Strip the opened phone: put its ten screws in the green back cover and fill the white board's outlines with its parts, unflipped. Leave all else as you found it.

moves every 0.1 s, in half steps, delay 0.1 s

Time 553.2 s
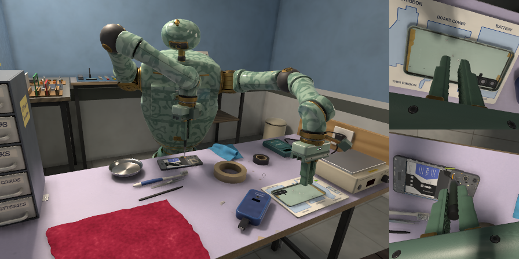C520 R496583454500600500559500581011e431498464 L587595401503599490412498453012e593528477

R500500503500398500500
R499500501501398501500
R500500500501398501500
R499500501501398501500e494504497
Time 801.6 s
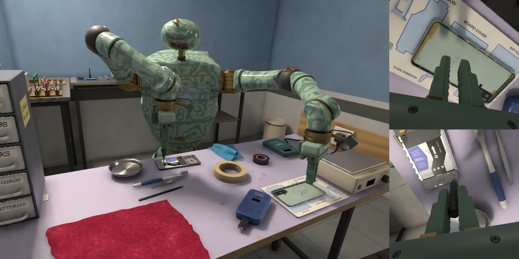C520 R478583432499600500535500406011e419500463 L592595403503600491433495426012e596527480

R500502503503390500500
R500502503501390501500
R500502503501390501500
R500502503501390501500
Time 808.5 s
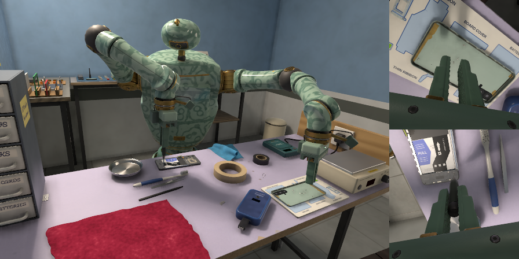C520 R478582432500600500542500409011e419500464 L592595403503600491433495426012e596527480

R500502500
R499502501
hold
hold
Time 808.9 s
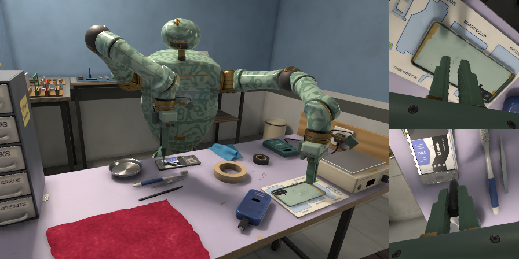C520 R478582432500600500542500409011e419500463 L592595403503600491433495426012e596527480

R500500503500484500500
R500502503500464500500
R500502503501444501500
R500502503501428501500
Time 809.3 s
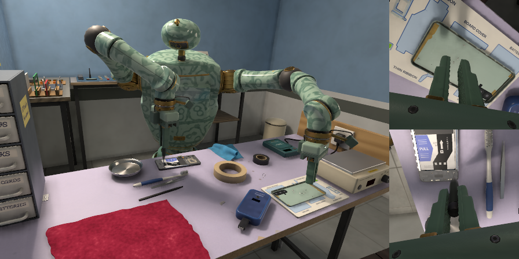C520 R478582432500600499558500418011e419500463 L592595403503600491433495426012e596527480

R500502503503412500500
R499502501503400500500
R499502501503394500500
R499502501501394501500e499504499
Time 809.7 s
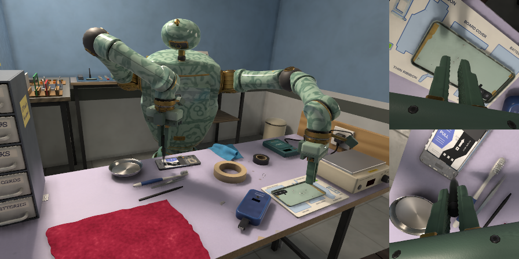C520 R478582432500600500596500473011e418502462 L592595403503600491433495426012e596527480

R500500503501396501500
R499500501501394501500
R499500501501394501500
R499500501500396500500
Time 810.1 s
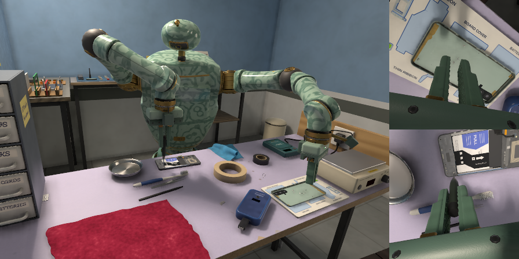C520 R478582432500600500586500550011e417503462 L592595403503600491433495426012e596527480

R499500501500396500500
R499500501501394501500
R497500500501394501500
R500500500501394501500e500500500
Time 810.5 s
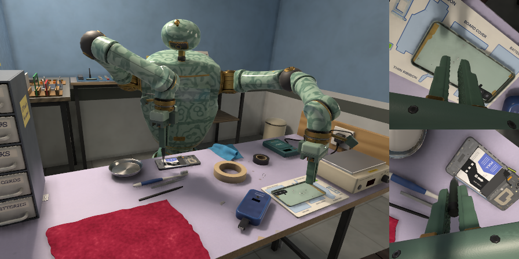C520 R478582432500600500524500597011e416504461 L592595403503600491433495426012e596527480

R500500500501396501500
R500500500501396501500
R500500500500396500500
R500500500500396500500
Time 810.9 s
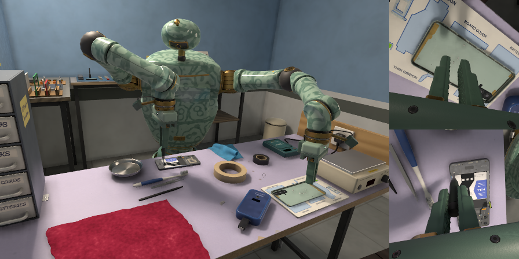C520 R478582432500600501448499586011e416505461 L592595403503600491433495426012e596527480

R500500500500394500500
R500500500500394500500
R500500500500394500500
R500500500501396501500
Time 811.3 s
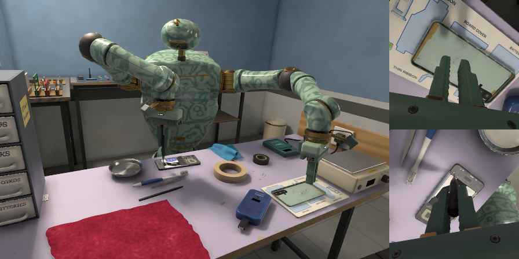C520 R478582432500600500403500523011e415506460 L592595403503600491433495426012e596527480

R500500500501396501500e504496502
R501500501500402500500
R501500501500438500500
R501500501500478500500
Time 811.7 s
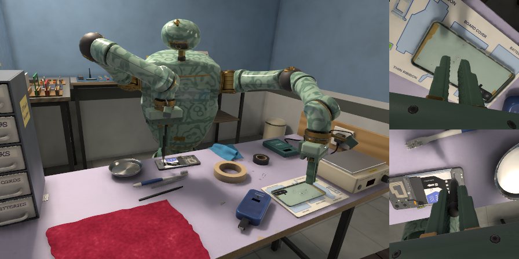C520 R478582432500600500412500452011e415506461 L592595403503600491433495426012e596527480

hold
hold
hold
R499498501
R499496501
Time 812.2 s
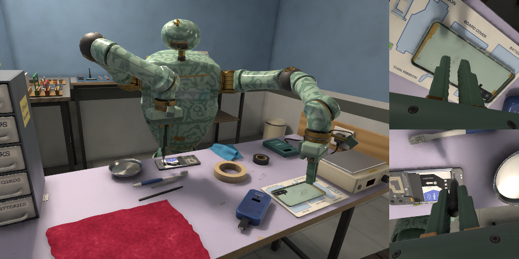C520 R478582432500600500414500448011e415506460 L592595403503600491433495426012e596527480

hold
hold
R501496501
hold
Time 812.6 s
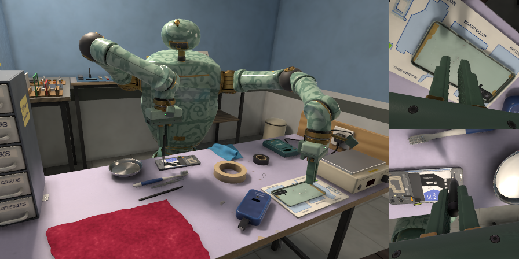C520 R478582432500600500414500449011e415506461 L592595403503600491433495426012e596527480

R499496501
R499494501
hold
R501492501
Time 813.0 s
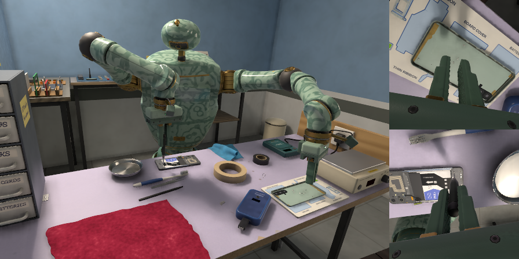C520 R478581432500600500414500449011e415506461 L592595403503600491433495426012e596527480

R501490501
R499488501
R499488501
R500488500
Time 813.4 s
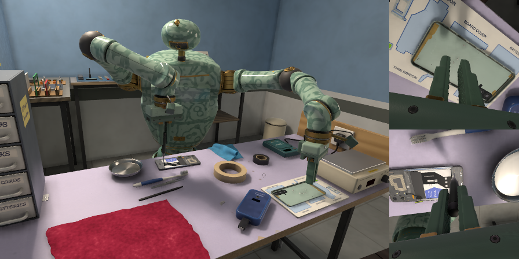C520 R478579432500600500414500449011e415505461 L592595403503600491433495426012e596527480

R500488500
R499490501
R499492501
hold
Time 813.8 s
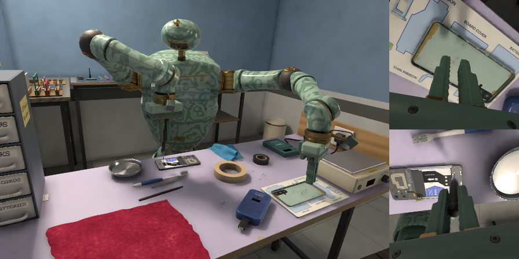C520 R478577432500600500414500448011e415504462 L592595403503600491433495426012e596527480

hold
R501498501
hold
hold
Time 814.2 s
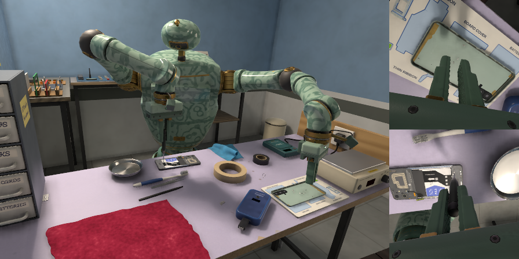C520 R478577432500600500414500449011e415504462 L592595403503600491433495426012e596527480

R499498501
L483498505501500501503
L454498509507498507500
L427498515511498512495
L407498520513500515500
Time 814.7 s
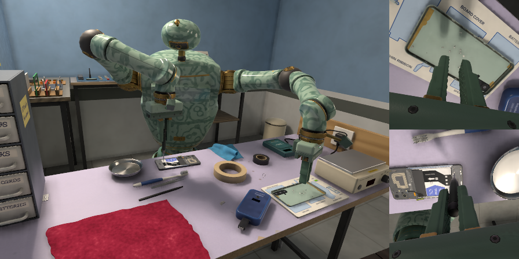C520 R478577432500600500414500449011e415504462 L585595405499600494434495425015e595527479

L396496522516500518500
L391496523519498518500
L390498522518498519500
L391498520518500519500
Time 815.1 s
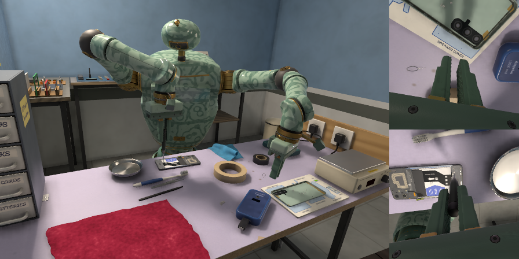C520 R478577432500600500414500449011e415504462 L563595410487599507435497424009e590526476

L394498523518500519500
L393496522516498518500
L393496522516498518500
L393494522516500521500
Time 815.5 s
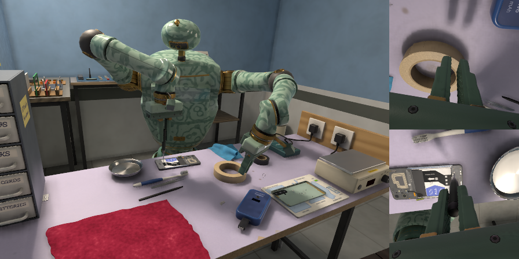C520 R478577432500600500414500449011e415504462 L539594415474595519436498423009e583529471

L393496522516500521500
L394496521516500518500
L393494522516500518500
L393494522516498521500
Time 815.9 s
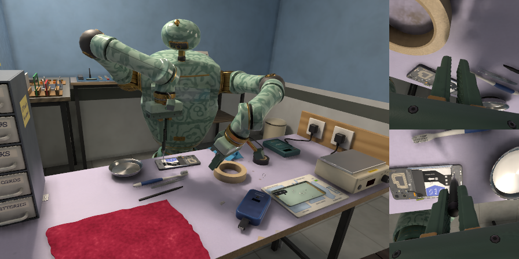C520 R478577432500600500414500449011e415504462 L516593420462587531436499423009e573533466

L394494521516498521500
L394496521515500519500
L401504525512500516500
L415520531508500512500
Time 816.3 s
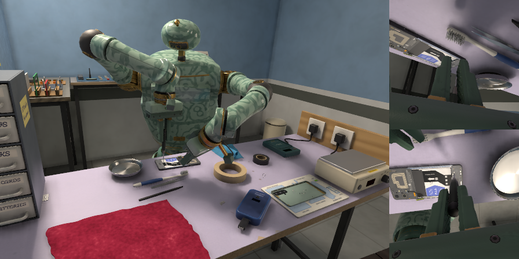C520 R478577432500600500414500449011e415504462 L492593425450577541436500423009e561539462

L438528532505498506500
L458522528
L472512523
L478506520
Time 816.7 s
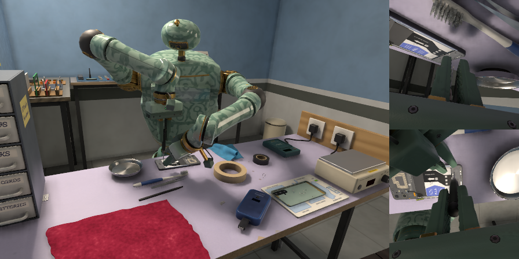C520 R478577432500600500414500449011e415504462 L480598431447573543437501422009e556544461

L484502515
hold
L499498501
hold
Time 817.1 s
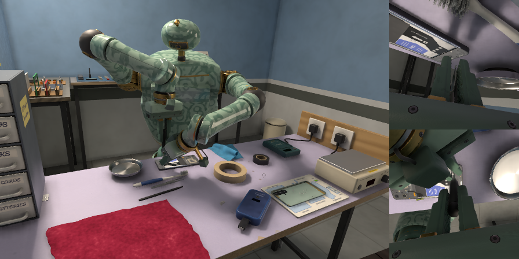C520 R478577432500600500414500449011e415504462 L477598433447573543437500422009e556545461

hold
L500498503499500501497
hold
L501498501
L500498500501500499497
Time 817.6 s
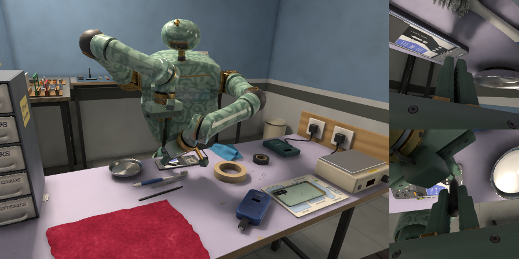C520 R478577432500600501414501449011e415504462 L477598433447573543437499422003e556545461

hold
hold
hold
R500494500
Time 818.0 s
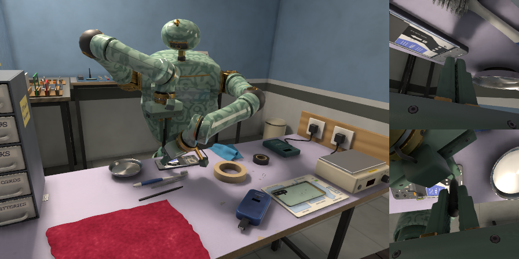C520 R478577432500600501414501448011e415504462 L477598433447573543437501422001e556545461

R500490500 L501498501499502501509
R501482501 L501500501
R501478501 L501502501499500499509
R501482501 L500504503
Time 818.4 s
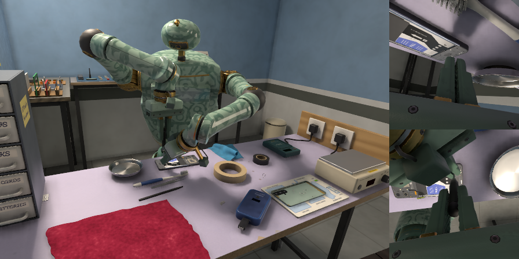C520 R478575432500600501414500449011e415503462 L477598433447573543437500423001e556545461

R499490501
L500504503500500500500
hold
L503498500
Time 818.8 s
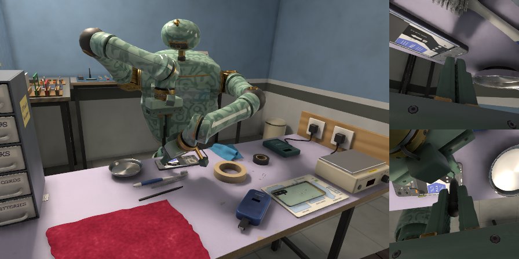C520 R478574432500600501414501448011e415502463 L477598433447573543437500422001e556545461

L516478491500500500497
L531458480
L525470486
hold
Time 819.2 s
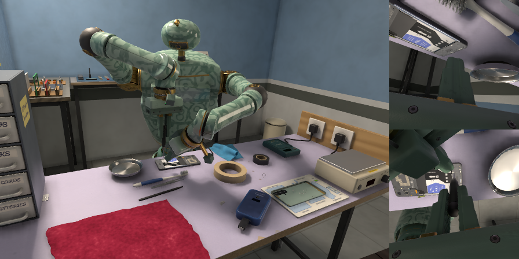C520 R478573432500600500414500449011e415502463 L481593430447573543437500422000e557542461

hold
L519490485500500500510
L540482472
L542482469
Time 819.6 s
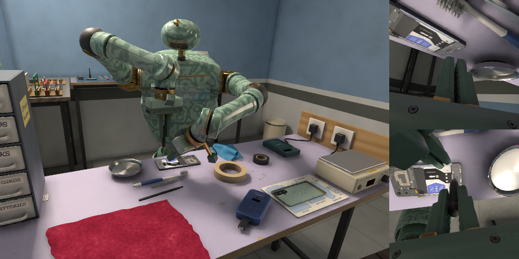C520 R478573432500600500414500448011e415502463 L484591428447573543437500422010e558541461

R501502501 L534486475
R508516509500498500500 L519490485
R516530515500496500500
R519532515500494500500
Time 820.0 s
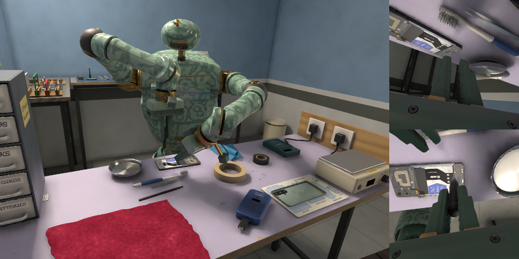C520 R479576433500600501415500448011e415503462 L490589423447573543437500422010e557540461

R515528511
R507516507499498499500
hold
R500498503
